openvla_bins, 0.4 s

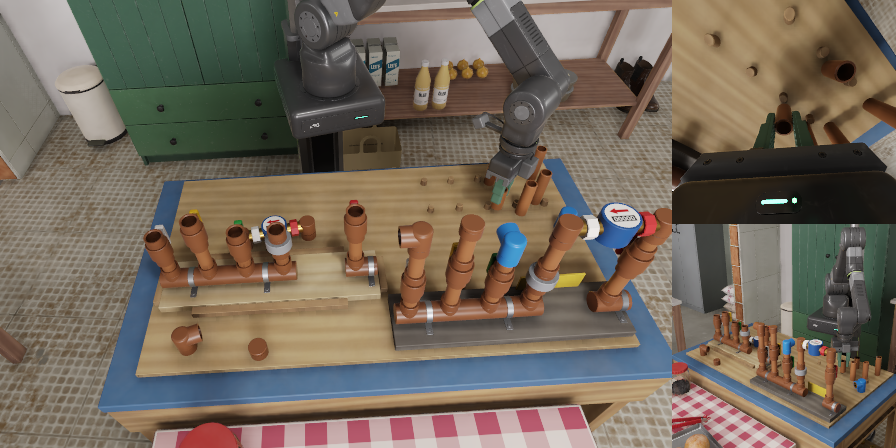R 352 -65 966, 3 66 75, 67 -57 48, 23. Base. Camera 763, -3 -66 -75

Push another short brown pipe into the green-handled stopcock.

68 113 97 128 142 144 0 128 128 128
